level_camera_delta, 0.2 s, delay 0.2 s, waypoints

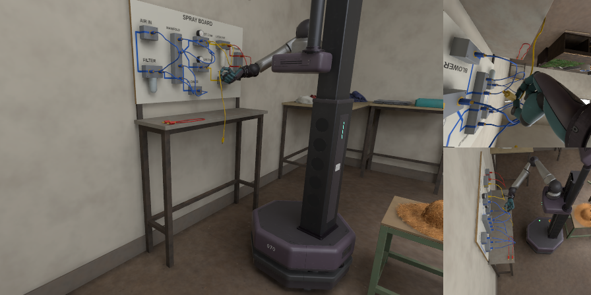R -12 -36 1550, -86 -41 -32, -17 80 -57, 0, tips 17 36 107, 19 51 108, 7 45 64, -11 43 56, -22 42 51. Base. Camera 996, 0 25 97, 100 -2 0

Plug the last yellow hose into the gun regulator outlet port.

R474478551515503510501t501506497i501495497m500500500r501499501l500500500 B500500500
